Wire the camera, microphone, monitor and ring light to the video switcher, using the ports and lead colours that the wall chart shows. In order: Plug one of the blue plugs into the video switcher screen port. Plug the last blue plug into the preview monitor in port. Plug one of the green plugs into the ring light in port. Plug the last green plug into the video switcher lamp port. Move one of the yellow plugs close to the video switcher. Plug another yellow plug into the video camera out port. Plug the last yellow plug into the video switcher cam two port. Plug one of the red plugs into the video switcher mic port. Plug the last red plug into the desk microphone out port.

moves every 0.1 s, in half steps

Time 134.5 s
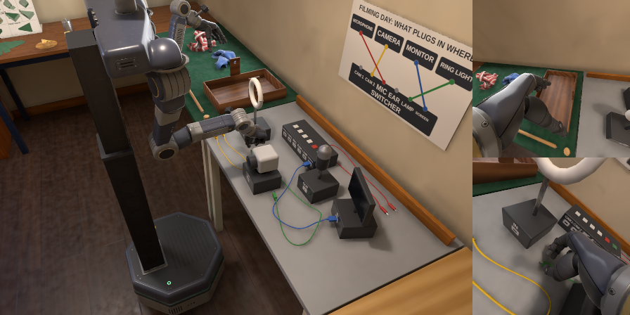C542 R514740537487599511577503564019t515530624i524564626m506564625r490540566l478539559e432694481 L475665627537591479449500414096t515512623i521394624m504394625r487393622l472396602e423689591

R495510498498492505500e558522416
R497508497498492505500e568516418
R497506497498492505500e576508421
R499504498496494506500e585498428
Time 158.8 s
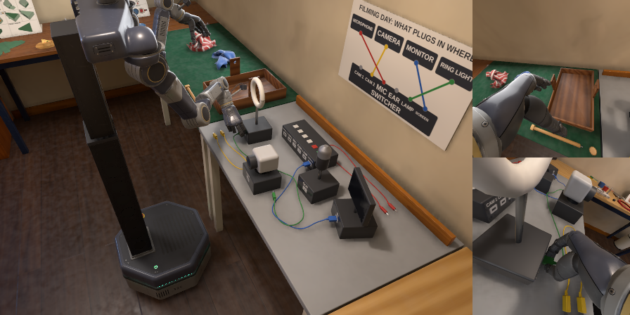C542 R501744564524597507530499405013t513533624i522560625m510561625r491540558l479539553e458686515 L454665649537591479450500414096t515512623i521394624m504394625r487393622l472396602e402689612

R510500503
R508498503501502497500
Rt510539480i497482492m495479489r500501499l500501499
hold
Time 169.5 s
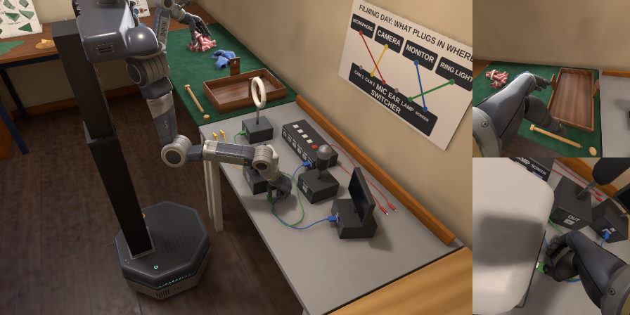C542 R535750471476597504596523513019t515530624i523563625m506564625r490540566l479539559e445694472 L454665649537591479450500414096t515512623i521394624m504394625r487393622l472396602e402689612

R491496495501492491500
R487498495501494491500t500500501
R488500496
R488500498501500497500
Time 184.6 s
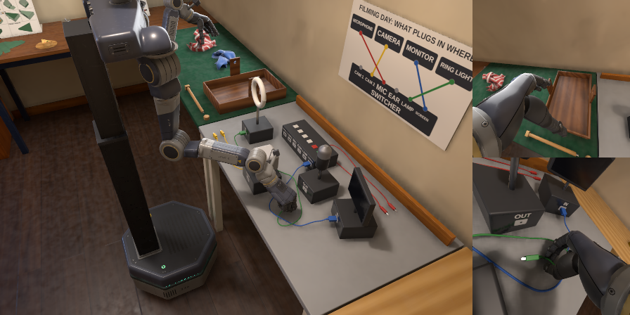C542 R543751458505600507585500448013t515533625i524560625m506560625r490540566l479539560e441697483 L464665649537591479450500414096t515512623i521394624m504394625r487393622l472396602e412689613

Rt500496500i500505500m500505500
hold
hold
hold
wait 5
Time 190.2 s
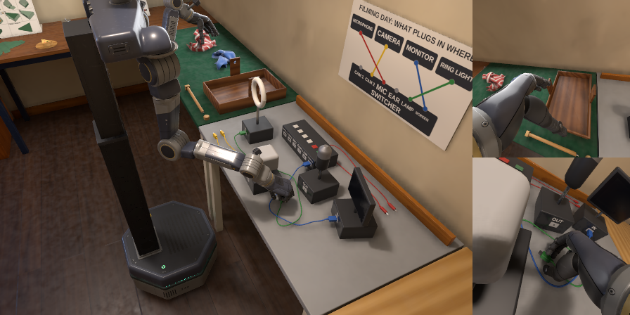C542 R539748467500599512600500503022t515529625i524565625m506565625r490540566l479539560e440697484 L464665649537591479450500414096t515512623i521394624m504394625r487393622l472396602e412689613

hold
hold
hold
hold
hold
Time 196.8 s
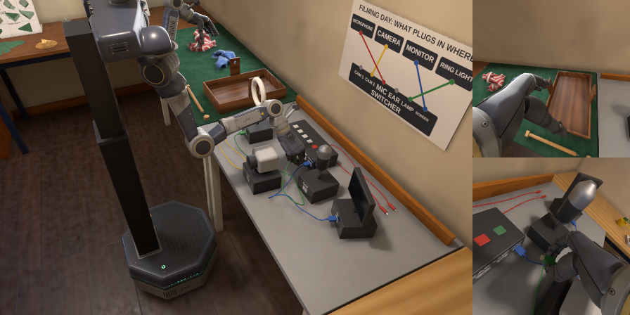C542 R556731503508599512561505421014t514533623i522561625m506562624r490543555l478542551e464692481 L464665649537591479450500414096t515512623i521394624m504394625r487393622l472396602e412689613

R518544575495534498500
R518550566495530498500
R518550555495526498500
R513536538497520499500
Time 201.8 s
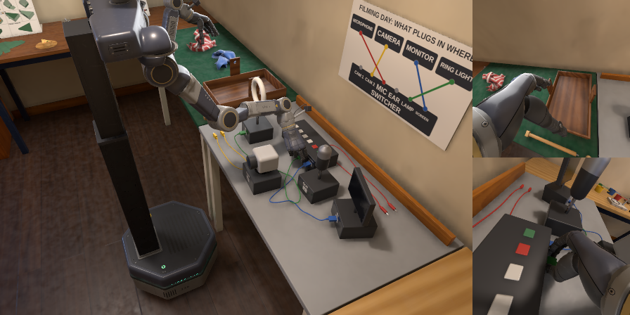C542 R568745521528596505522499402014t512533623i523561625m507562624r490543555l478542551e485680501 L464665649537591479450500414096t515512623i521394624m504394625r487393622l472396602e412689613

R498498496500498500500t499500500i500501500m500501500
R495496493500490504500t499499500i500502500m501502500
R491496493497480510500t500498500i500503500m501503500
R488496492498476512500t500498499i500503500m500504500
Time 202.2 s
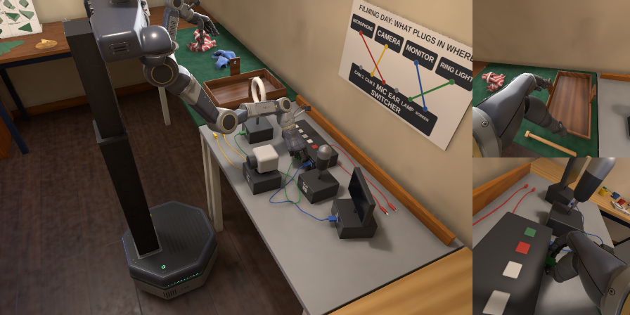C542 R567745521524597506529499404019t511530623i523563625m508564624r490543555l478542551e483682499 L464665649537591479450500414096t515512623i521394624m504394625r487393622l472396602e412689613

R490496491498478512500t500498499m500504500
R493498492499486507500i500501500m500504501
Rt500499500i500499500m500504501
Ri500499500m500503501
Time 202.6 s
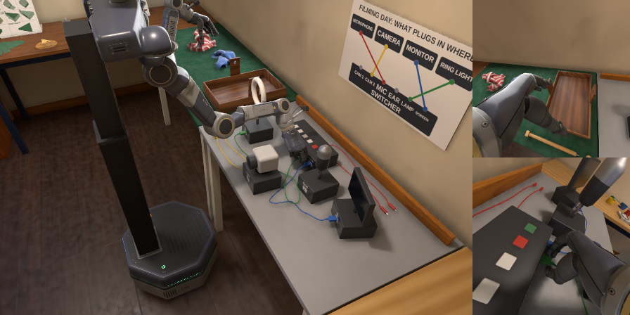C542 R565744520517598508539500408023t511528622i523565625m508567624r490543555l478542551e481683496 L464665649537591479450500414096t515512623i521394624m504394625r487393622l472396602e412689612

hold
hold
R502500499
R504500500t504500502i501498501m499499501r501497511l501497509
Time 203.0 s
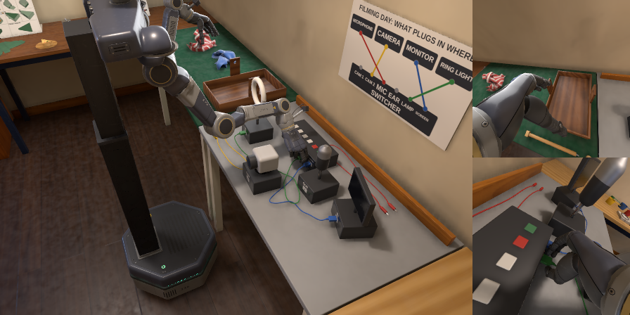C542 R565744520518598507539500408023t511528623i523564625m507567624r490543555l478542551e482683496 L464665649537591479450500414096t515512623i521394624m504394625r487393622l472396602e412689612

Rt504501502i501497501m499497501
Rt504502501i501496500m499496500
R497500499t501505500i500494500m500495500
Rt501505500i500499500m500495500
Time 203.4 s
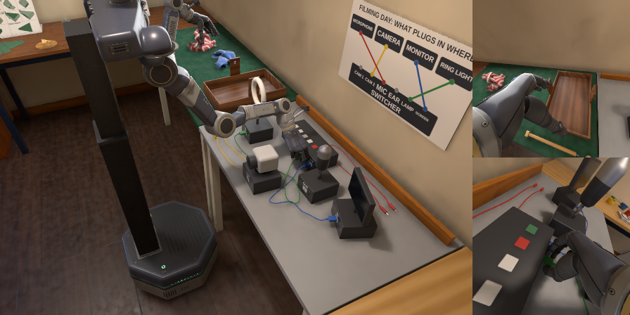C542 R566744520518598508539500408019t515529624i524562626m506563625r491540566l479539559e482683496 L464665649537591479450500414096t515512623i521394624m504394625r487393622l472396602e412689612

Rt500499500m500496500
Rt500502500i499496499m500499500
Rt502517495i498488497m499493497r499500498l500501499
Rt504533487i497481493m499487493r500500497l500500498
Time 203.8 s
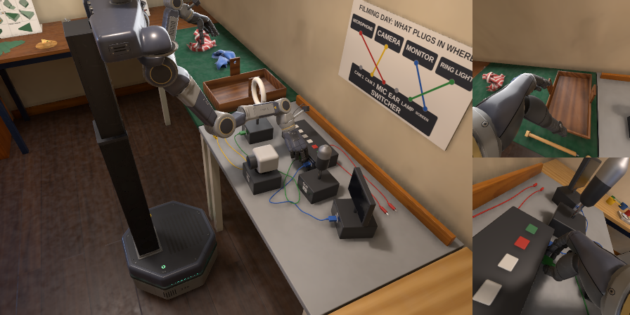C542 R566744520518598508539500408016t515530625i524561626m506561625r490540566l479539559e482683496 L464665649537591479450500414096t515512623i521394624m504394625r487393622l472396602e412689612

R502498499500502500500t505541479i496476490m499482490r500500497l501500497
R505498502501504497500r500500497l501501497
R506498504501506497500t506540480m498481491r500500497l501501497
R506498504501508497500i498476489r500500497
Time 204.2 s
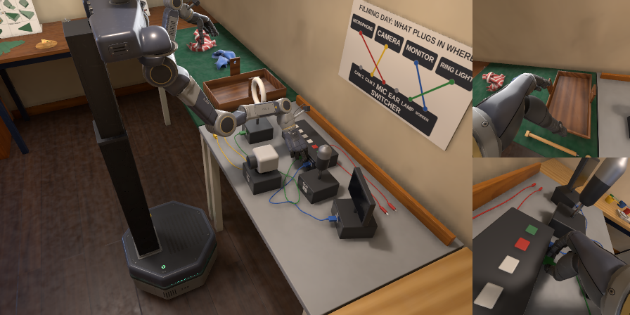C542 R566744520518598507537500407013t512532624i521560626m508561625r490540562l479540556e483682497 L464665649537591479450500414096t515512623i521394624m504394625r487393622l472396602e412689612

R508498503501508497500m497481490r500500497l500500498
R509498505
R507498506503502497500t510540479i496478490m496480489r500501497l500500498
hold
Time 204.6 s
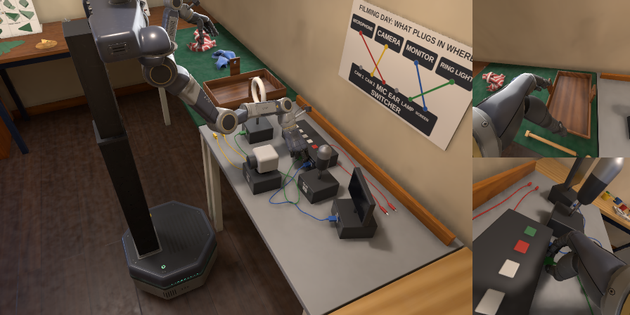C542 R567744520520598507532500405013t511532624i526558626m508561625r490540559l479540553e484681499 L464665649537591479450500414096t515512623i521394624m504394625r487393622l472396602e412689612

R507498506501498497500
Rt508540480i491478491m504484492r499501498l500501499
hold
R506498509501500497500
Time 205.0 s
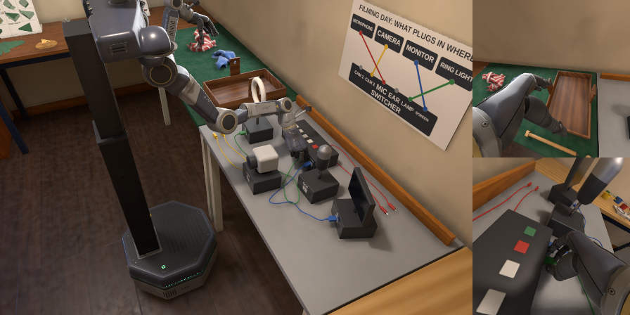C542 R567744520520598507532500405011t510534623i523560626m500558624r490542557l479541552e484681499 L464665649537591479450500414096t515512623i521394624m504394625r487393622l472396602e412689613

R503498507501506497500t510540480i496474489m505482491r500502499l500501499
R503498507502510499500
R506496510502512499500
R512496513501510497500t506539479i494472488m498479489
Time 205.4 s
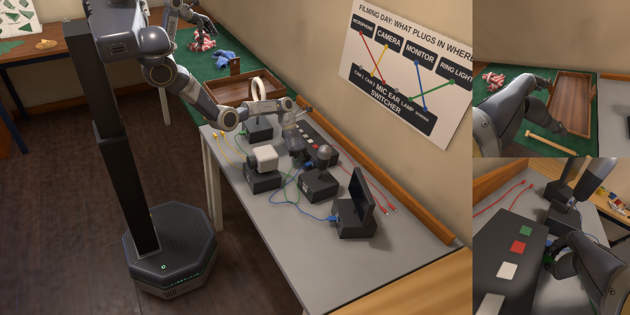C542 R566745520520598505524500403011t515535624i526561627m508560625r490543556l478542551e486679501 L463665649537591479450500414096t515512623i521394624m504394625r487393622l472396602e412689612

R512496513501506497500
R511496511501502497500
hold
hold
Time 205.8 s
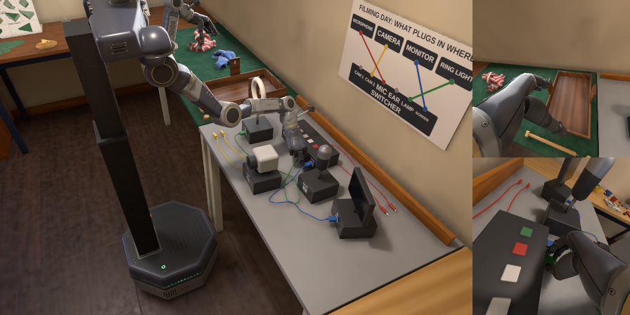C542 R567745521520598504520499402010t512535623i524561627m503560625r490543556l478542551e487677503 L464665649537591479450500414096t515512623i521394624m504394625r487393622l472396602e412689613

hold
hold
R503496503
R500498500
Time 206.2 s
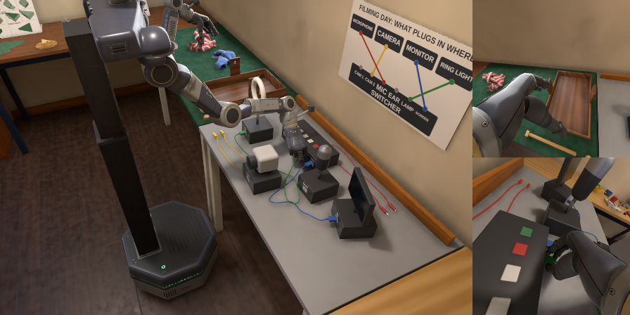C542 R567745521521598504521500402010t512535624i524561627m503560625r490543556l478542551e487677503 L464665649537591479450500414096t515512623i521394624m504394625r487393622l472396602e412689613

R497498499500500500500
R495498498
R495500498
hold
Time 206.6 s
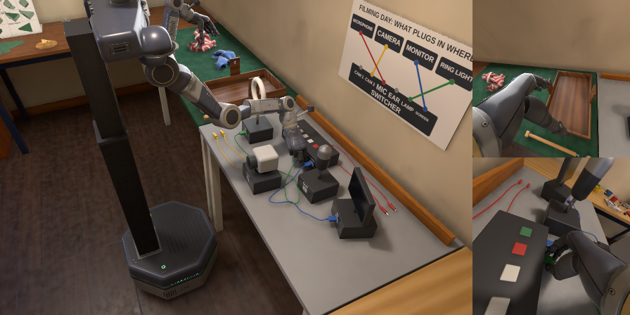C542 R567745521521598504521500402010t512535624i524561627m503559625r490543556l478542551e487678503 L464665649537591479450500414096t515512623i521394624m504394625r487393622l472396602e412689613

hold
R497500497
R499500498t507539480i495475489
Rt506529487i496481492m502485492r500499502l500499501
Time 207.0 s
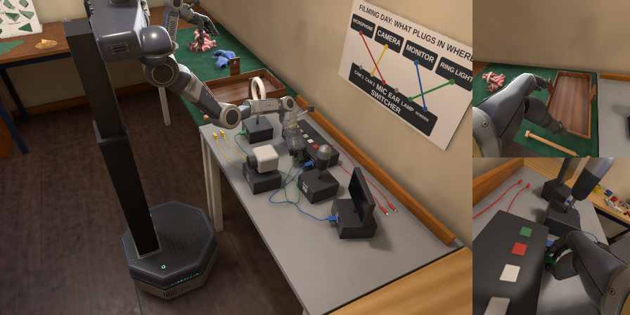C542 R567745521521598504521499402010t513534624i525560627m503559625r490543556l478542551e487678503 L464665649537591479450500414096t515512623i521394624m504394625r487393622l472396602e412689613

R500498500t503508497i498498498m502498498r500497506l501498506
Rt502493500i499508499m502508500r500498508l501498505
R502496499t502490501i500509499m501510500r500499507l501499507
R501488497t502489501i500507499m501510501
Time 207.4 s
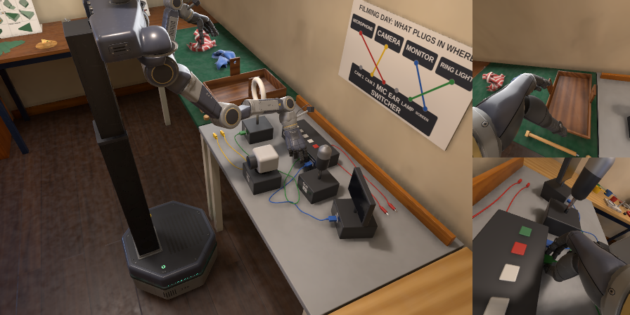C542 R567745521520598504521500402022t515529624i524567626m505565625r490541563l479539557e487678503 L464665649537591479450500414096t515512623i521394624m504394625r487393622l472396602e412689612

R498476496500498500500t501494500i500503499m502508500r500500502l500500502
R491460495500490500500t500499500m501502500r500499501l500500501
R486446493500484500500i500499500m500499500
R485448491500482500500m500497500
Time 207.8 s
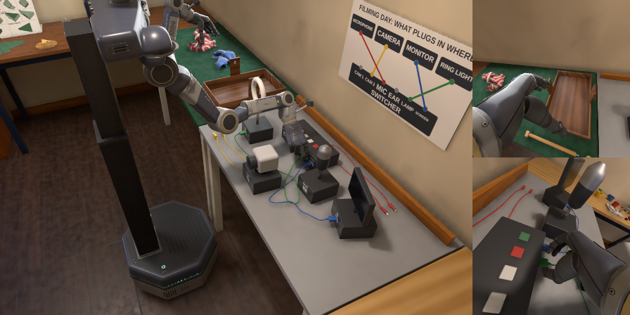C542 R566737520520598505527500404031t515524624i524569625m507571625r490540566l479539559e484681498 L464665649537591479450500414096t515512623i521394624m504394625r487393622l472396602e412689613

R488458492500484500500m500498500e488512470
R494476496500490500500m500499500
hold
hold
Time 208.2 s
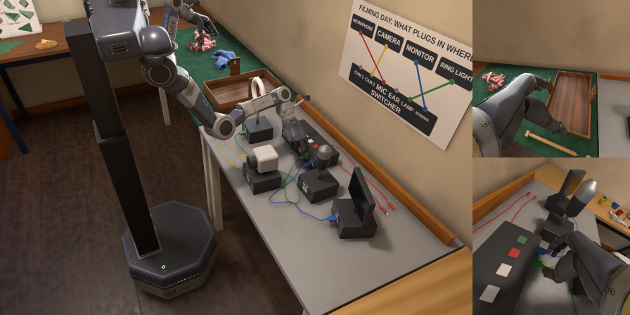C542 R564731519520598507535500406030t515524624i524569625m507569625r490540566l479539560e482683494 L464665649537591479450500414096t515512623i521394624m504394625r487393622l472396602e412689612

hold
hold
hold
R498496496
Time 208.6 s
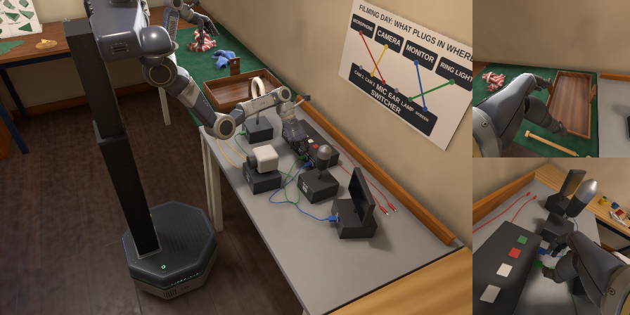C542 R564731519520598507535500406030t515524624i524569625m506569625r490540566l479539560e482683494 L464665649537591479450500414096t515512623i521394624m504394625r487393622l472396602e412689612

hold
hold
hold
R493490505501496497500
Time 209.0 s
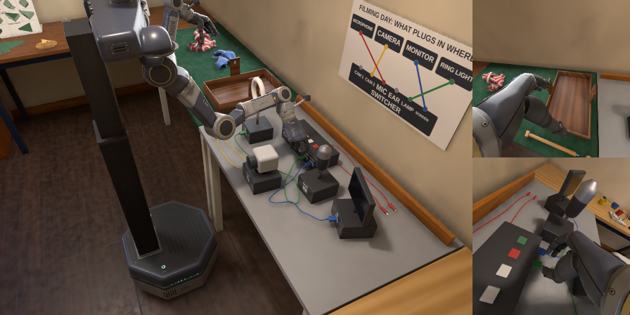C542 R564731519520598507535500406030t515524624i524569625m506569625r490540566l479539560e482683494 L464665649537591479450500414096t515512623i521394624m504394625r487393622l472396602e412689612

R487480512503492497500t500502500
R480468519505486496500t500501500i500499500m500499500
R473456528506480493500i499500500
R466444538510476492500t500505499i499497500m500497500l500500499
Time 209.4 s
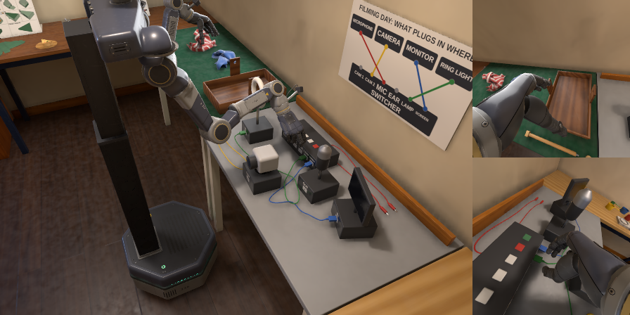C542 R560722525523596514546502411028t515525624i523568625m506568625r490540566l479539560e478686492 L464665649537591479450500414096t515512623i521394624m504394625r487393622l472396602e412689612

R460434544511470491500t500502500i500498500m500498500l501500500
R459430547511468491500t500505499i500498499m500498499l500500499
R459430547511468491500t500499500i501500500m499500500l500500501
R459430547512468493500m500500501
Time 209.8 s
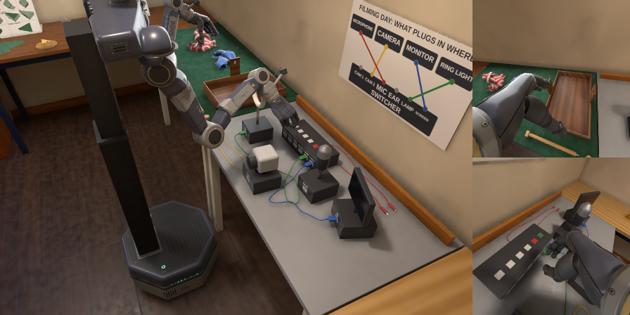C542 R551707537524593528566505425023t515529624i524566625m506566625r490540566l479539559e472690490 L464665649537591479450500414096t515512623i521394624m504394625r487393622l472396602e412689612

R461432546513468495500t500499501i500499501m500500501
R465440540511470495500t500504500i499499500m500498500l500500499e502500495
R472450533509476496500t499500500m500499500l501500500e507498495
R481464523507484497500t500499500i500499500e506498500
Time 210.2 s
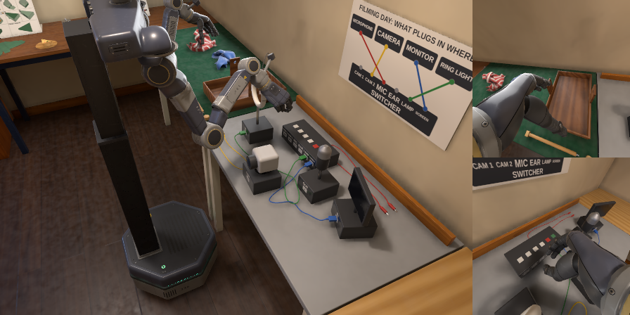C542 R544694545521590539580507441021t515529624i523565625m506565626r490540566l479539560e471690489 L464665649537591479450500414096t515512623i521394624m504394625r487393622l472396602e412689613

R486478514506490498500t500498500i501500500
R491488506504494500500
hold
R499500498500500500500
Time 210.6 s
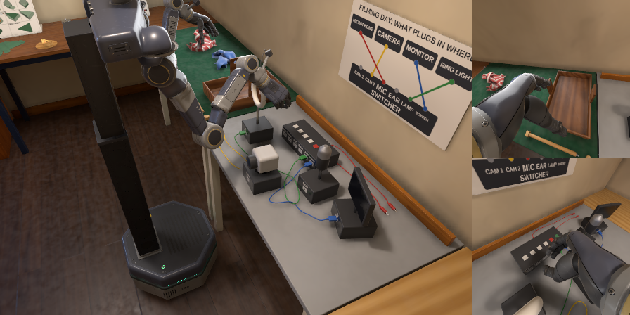C542 R543693547520589542582508444022t515528624i524565625m506565626r490540566l479539560e471690489 L464665649537591479450500414096t515512623i521394624m504394625r487393622l472396602e412689613

R499500498
B499499500
B493495500
B481487500
B468479500
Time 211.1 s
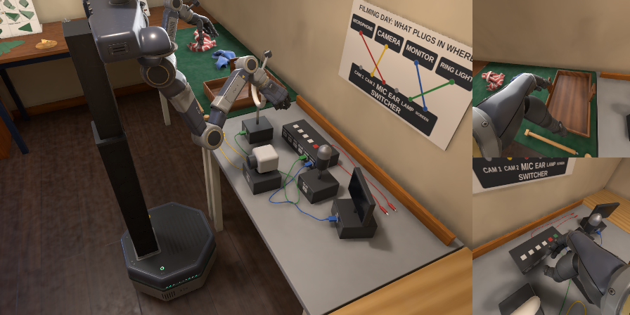C542 R542693545519589541582508444022t515528624i524565625m506565626r490540566l479539560e469690485 L462666647536591478450500414096t515512623i521394624m504394625r487393622l472396602e410689609

B459473500
B456471500
B458472500
B464476500
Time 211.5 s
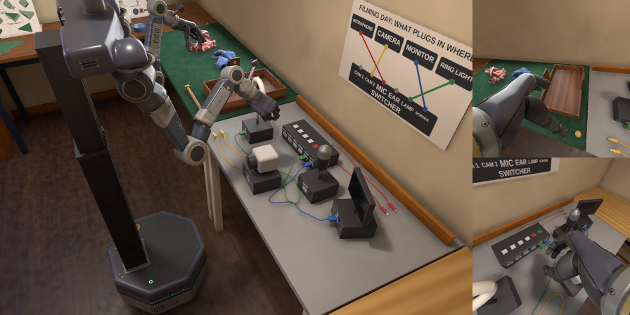C542 R528692523520588542582508444022t515528624i524565625m506565626r490540566l479539560e457690466 L449664625537591479450501414096t515512623i521394624m504394625r487393622l472396602e398689590

B475483500
B489493500
hold
hold
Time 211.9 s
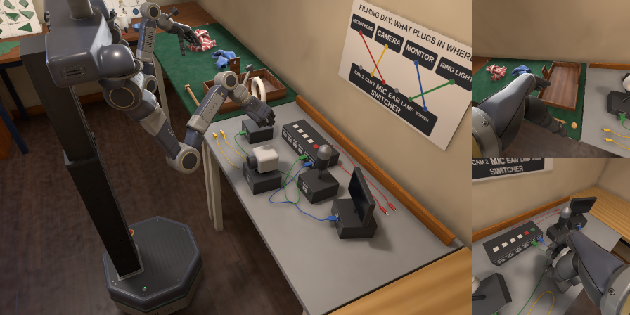C542 R525692517520589542582508444022t515528624i524565625m506565626r490540566l479539560e453690460 L445665619537591479450501414096t515512623i521394624m504394625r487393622l472396602e394689583

hold
hold
hold
hold
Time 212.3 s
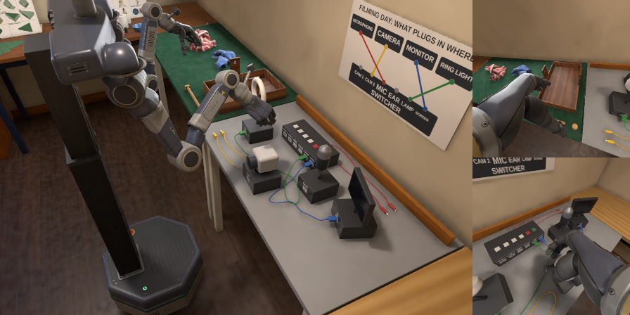C542 R525692518520589542582508444022t515528624i524565625m506565626r490540566l479539560e453690460 L446665620537591479450500414096t515512623i521394624m504394625r487393622l472396602e394689583

hold
hold
hold
R492506507498496501500
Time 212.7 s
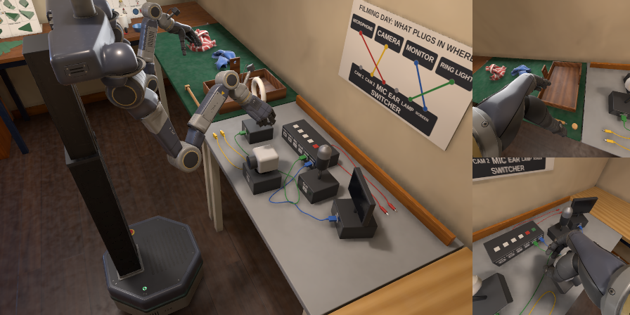C542 R525693518520589542582508444022t515528624i524565625m506565626r490540566l479539560e453690460 L446665620537591479450500414096t515512623i521394624m504394625r487393622l472396602e394689583

R485512515497492499500
R475522528496488500500
R465534542492484501500
R456544557489478500500
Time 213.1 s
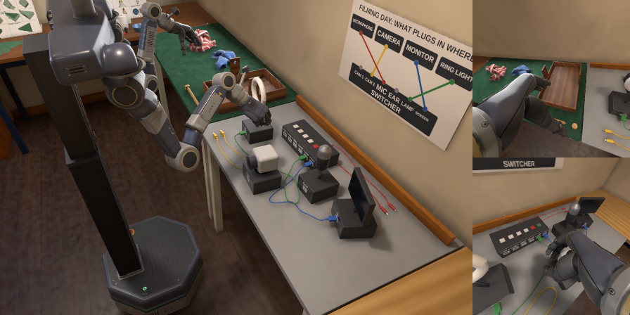C542 R520698524515591539587506451022t515528624i524565625m506565626r490540566l479539560e451691461 L446665620537591479450500414096t515512623i521394624m504394625r487393622l472396602e394689583

R451552565487474499500
R448554569487472499500
R447552567488470496500
R448552564490470497500e501498508
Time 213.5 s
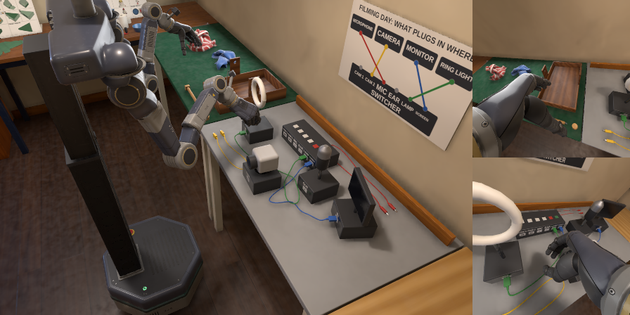C542 R509710539509594533595501470022t515528624i524565625m506565626r490540566l479539560e449692464 L446665620537591479450500414096t515512623i521394624m504394625r487393622l472396602e394689583

R449552560490470497500
R453550554493468499500
R455548549496466500500
R457546543498464501500
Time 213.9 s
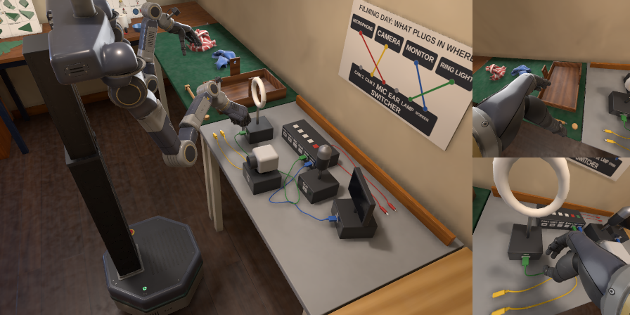C542 R499721552503596528600499494022t515528624i524565625m506565626r490540566l479539560e449691465 L446665620537591479450500414096t515512623i521394624m504394625r487393622l472396602e394689583

R456544542498464501500
R458544541498464501500
R459544543498464501500
R459544543497466499500
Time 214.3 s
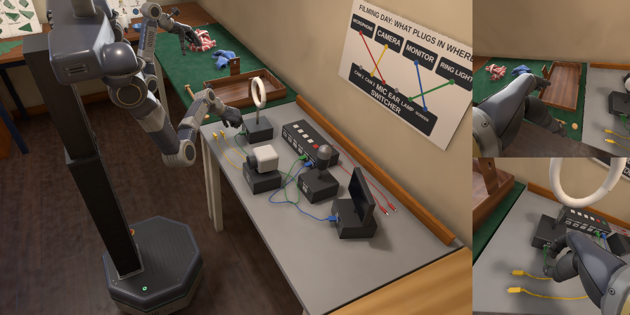C542 R489732562494597525598500522022t515528624i524565625m506565626r490540566l479539560e448692466 L446665620537591479450500414096t515512623i521394624m504394625r487393622l472396602e394689583

R460544540499466498500
R463540537500468500500e515492511
R469532530498474501500e519492514
R478520520500482500500e512494513
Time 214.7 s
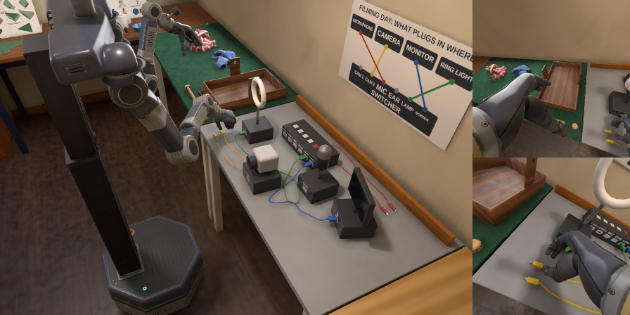C542 R481741570489597521590500544022t515528624i524565625m506565626r490540566l479539560e451690469 L446665620537591479450500414096t515512623i521394624m504394625r487393622l472396602e394689583

R485512511500490500500
R493506505
R497500499500498500500
R499498498
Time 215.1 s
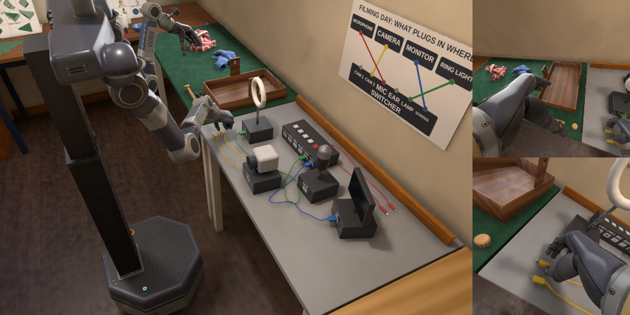C542 R479743572488597520587500549022t515528624i524565625m506565626r490540566l479539560e452690470 L446665620537591479450500414096t515512623i521394624m504394625r487393622l472396602e394689583

hold
R499500498
R497506499502498499500
R496516500502496499500
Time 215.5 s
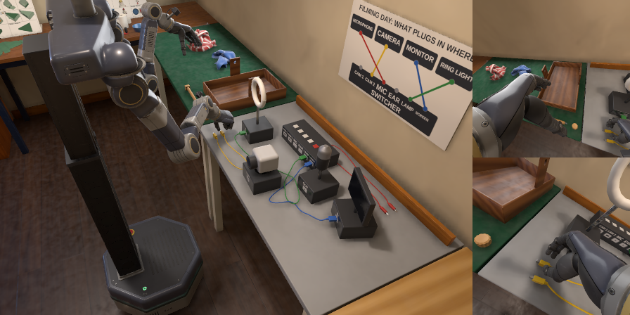C542 R479744572488597521587500549022t515528624i524565625m506565626r490540566l479539560e452690470 L446665620537591479450500414096t515512623i521394624m504394625r487393622l472396602e394689583

R497524499502496499500
R497526499503496501500
R497524499
R499518498500500500500
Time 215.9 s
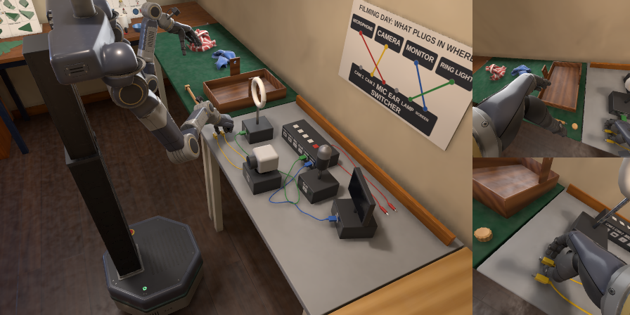C542 R479749573487597522586500552022t515528624i524565625m506565626r490540566l479539560e451690470 L446665620537591479450500414096t515512623i521394624m504394625r487393622l472396602e394689583

R498510496
hold
hold
R499498498t500504500i500496500m500495500
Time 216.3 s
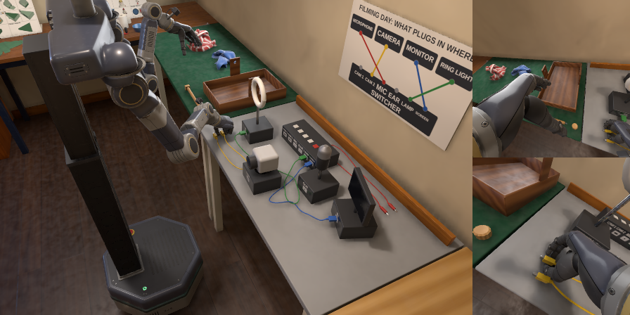C542 R479751573487597521586500551022t515528624i524565625m506565626r490540566l479539560e451690470 L446665620537591479450500414096t515512623i521394624m504394625r487393622l472396602e394689583

Rt500505500i500495500m500494500
Ri500495500m500494499
Rt500504500i500495500m500494499
Rt500504500i500495500m500495500
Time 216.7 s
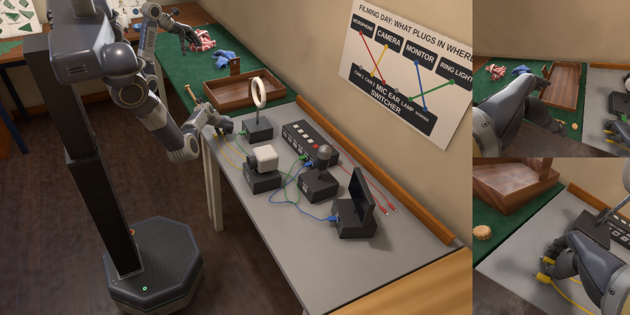C542 R479751573487597521586500551010t515533624i524559625m506558625r490540566l479539560e451690470 L446665620537591479450500414096t515512623i521394624m504394625r487393622l472396602e394689583

Rt500504500i500495500m500495500
Rt500501500i499498500m500499500
Rt501515495i498493497m499493496r500501499l500500499
R499498498t503530486i497486494m499486492r500500497l500500497
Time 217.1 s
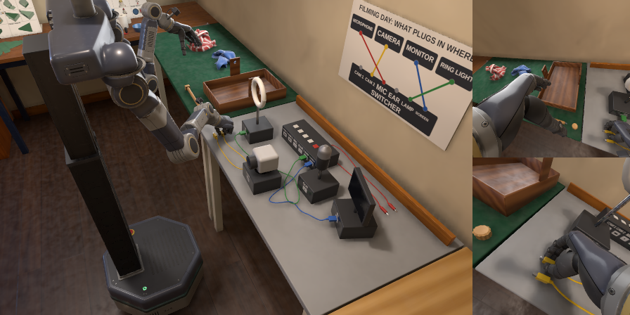C542 R479751573487597521586500551007t515535624i524556625m506556625r490540565l479539559e451690470 L446665620537591479450500414096t515512623i521394624m504394625r487393622l472396602e394689583

R499488498t505540478i496481491m499481489
R499474498t505538479i496481491r500500497l501500497
R498460496t505538479i496480490m498480488r500500497l501500498
R498454496i497479490r500500497l501500498
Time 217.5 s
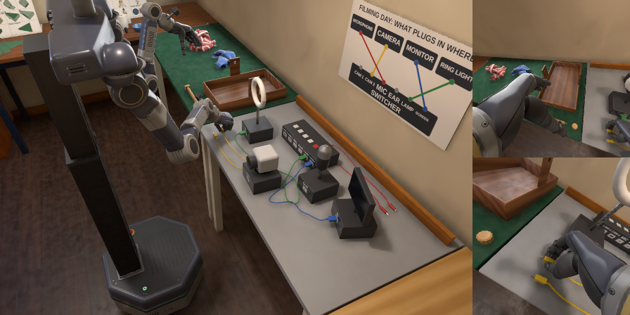C542 R479744573488597522586500551005t515537624i524556625m506556625r490540561l479539556e451690469 L446665620537591479450500414096t515512623i521394624m504394625r487393622l472396602e394689583

R499470498t505537480r500500497l500500498
hold
R499498498t506538479i493483492r500501497l500500498
hold
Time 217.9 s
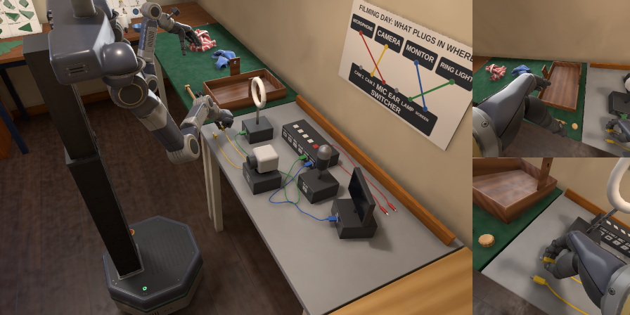C542 R479742573487597521586500551004t515536624i526555625m508556625r491540558l479539553e451690469 L446665620537591479450500414096t515512623i521394624m504394625r487393622l472396602e394689583

R500498496
R505494491500502500500r499501499l500501499
R513486484498506501500
R525476470498514501500e504500488
